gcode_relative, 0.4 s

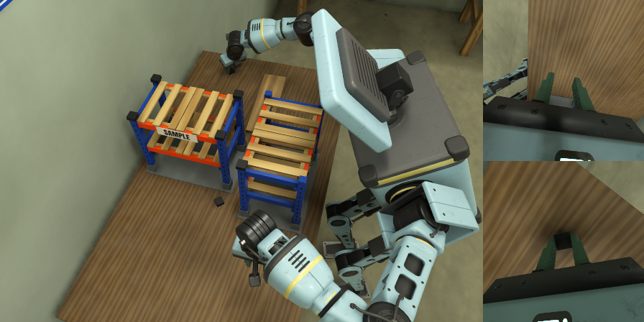R 531 -704 18, 16 -30 -94, -88 -47 0, 28. L 476 301 233, 0 1 -100, 94 -35 0, 35. Base. Camera 491 646 1198, 1 -58 -82, -100 4 -4

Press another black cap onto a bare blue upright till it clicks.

T1 G91 G1 X0.0 Y0.0 Z23.8 A0.0 B0.0 C0.0 S0.2
